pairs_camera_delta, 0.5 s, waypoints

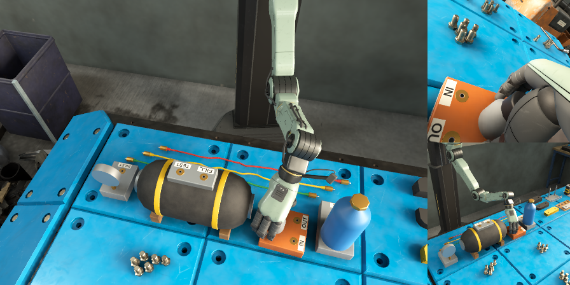R 184 235 981, 4 61 79, -59 65 -47, 69, tips 19 12 149, 27 100 150, 5 100 150, -16 101 145. Base. Camera 1790, -3 -60 -80

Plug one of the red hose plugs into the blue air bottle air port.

position x=-1 y=+1 z=+2 rotation rx=+0.6 ry=+1.8 rz=+2.4 grip=-13 thumb thumb_x=+0 thumb_y=+4 thumb_z=+0 index index_x=+0 index_y=-9 index_z=+0 middle middle_x=+0 middle_y=-10 middle_z=+1 ring ring_x=+0 ring_y=-9 ring_z=+0 | base forward=+0 left=+0 turn_left=+0.0
